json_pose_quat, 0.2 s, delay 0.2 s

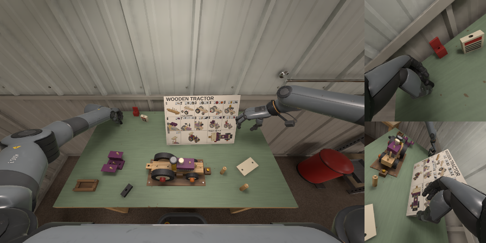R 522 -321 1014, 1 0 -100, 34 94 0, 43, tips 17 17 123, 26 77 125, 6 76 124, -13 40 67. L 700 434 859, 0 -2 -100, -100 1 0, 23, tips 17 -28 123, 25 -68 124, 6 -67 125, -13 -40 66. Base. Head 0 50. Camera 127 0 1527, 64 0 -77, 0 -100 0
{"right": {"position": [0.522, -0.321, 1.014], "rotation": [0.003, 0.175, 0.985, 0.001], "gripper": 0.043, "thumb": [0.017, 0.017, 0.123], "index": [0.026, 0.077, 0.125], "middle": [0.006, 0.076, 0.124], "ring": [-0.013, 0.040, 0.067]}, "left": {"position": [0.700, 0.434, 0.859], "rotation": [0.008, 0.705, -0.709, 0.009], "gripper": 0.023, "thumb": [0.017, -0.028, 0.123], "index": [0.025, -0.068, 0.124], "middle": [0.006, -0.067, 0.125], "ring": [-0.013, -0.040, 0.066]}, "base": [0.000, 0.000, 0.000], "head": [0.002, 0.873]}

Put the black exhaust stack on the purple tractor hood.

{"right": {"position": [0.522, -0.321, 1.015], "thumb": [0.017, 0.018, 0.123], "ring": [-0.013, 0.041, 0.067]}, "left": {"position": [0.700, 0.435, 0.854], "rotation": [0.007, 0.705, -0.709, 0.009], "index": [0.026, -0.067, 0.124], "middle": [0.006, -0.066, 0.124], "ring": [-0.013, -0.040, 0.067]}, "head": [0.002, 0.874]}
